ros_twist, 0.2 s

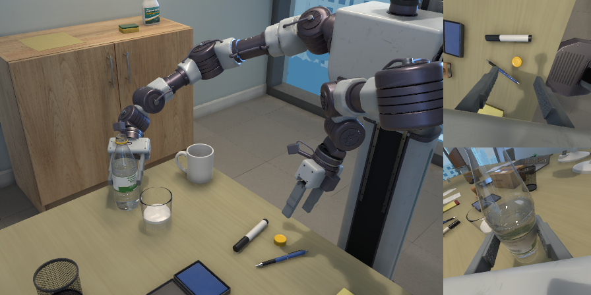R 612 -371 824, 61 73 -31, 77 -64 0, 61. L 371 6 836, 28 -19 -94, -96 2 -29, 70. Camera 1041 454 1458, -59 -63 -50, -74 67 3

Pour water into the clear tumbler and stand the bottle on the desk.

right_twist: {linear: {x: -0.003, y: -0.001, z: -0.001}, angular: {x: 0.00, y: 0.00, z: 0.00}}
right_gripper: {position: 0.055}
left_twist: {linear: {x: 0.000, y: 0.000, z: 0.000}, angular: {x: 0.00, y: 0.00, z: 0.00}}
left_gripper: {position: 0.070}
